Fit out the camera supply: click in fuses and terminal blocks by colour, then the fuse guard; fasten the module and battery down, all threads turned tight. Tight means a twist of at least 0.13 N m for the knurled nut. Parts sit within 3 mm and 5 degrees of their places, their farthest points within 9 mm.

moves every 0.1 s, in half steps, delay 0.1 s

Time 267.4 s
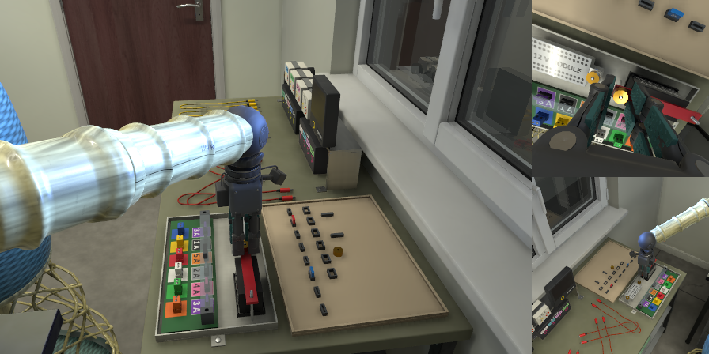C531 R490633411499600500529500404025e436545309

R498500502500394500500e508532490
R500500502500394500500
R500502498500394500500e506532489
R500500500502394500500e506534491
R498502500500396500500e507532493
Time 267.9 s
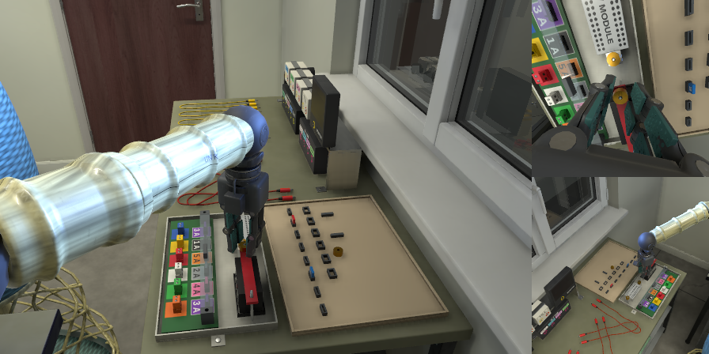C531 R490633412499600500596501473025e438553306

R500500502500396500500
R500500502500394500500e505524495
R500498500500394500500e505528493
R500500498500394500500e505528493
R500500500502394500500
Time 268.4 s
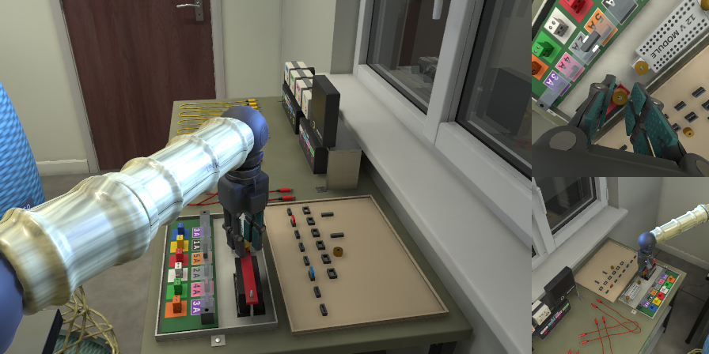C531 R490633412499600499576501565025e440561304

R498500502502394500500e503522495
R498500500500394500500e503526493
R500500500500394500500e503522495
R500498502500394500500e504520497
R500500500500396500500e504522497
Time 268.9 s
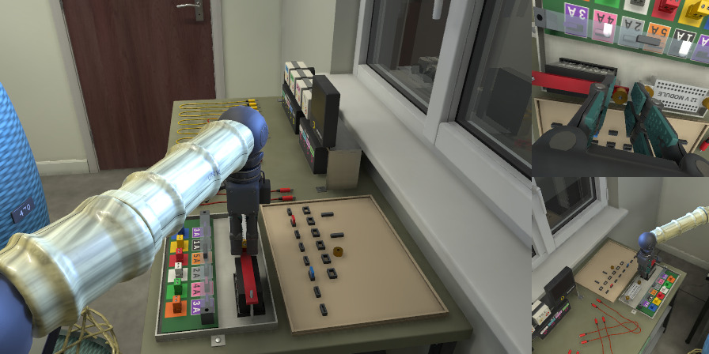C531 R490633412499600500487500599025e441567303

R500500500500398500500e503524495
R500500500500428500500
R498500502500468500500
hold
R500498500500500500474
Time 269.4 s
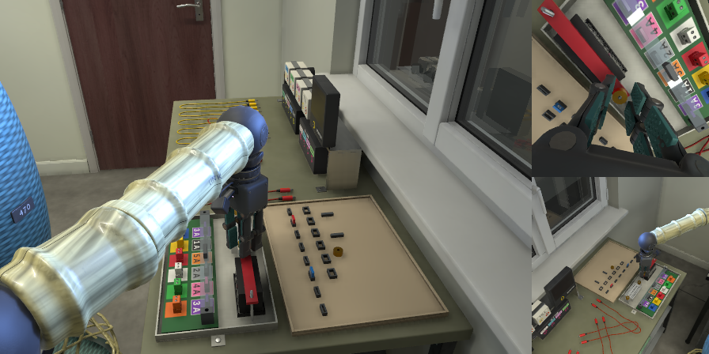C531 R490633412499600500431500572025e441571302

hold
R500500500
hold
hold
R498500502500530500500
